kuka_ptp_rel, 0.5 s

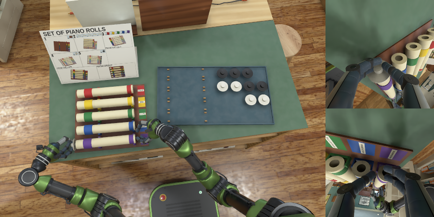R joints -38 14 113 6 -64 -140, 490 204 52, 3 67 -74, -97 -18 -19, 17, tips 0 -18 145, 12 17 147, -12 17 147. L joints 59 25 94 78 -101 127, 486 542 44, 40 -42 -81, 75 -37 56, 7, tips 0 13 146, 12 -4 145, -12 -19 147. Torso joints 488. Base. Camera 251 115 1194, 30 -3 -95, -13 -99 0

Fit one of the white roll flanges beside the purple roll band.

L: PTP_REL {A1 -0.09, A2 -0.48, A3 -0.42, A4 0.96, A5 0.27, A6 1.14}
L: GRIP(0.0)
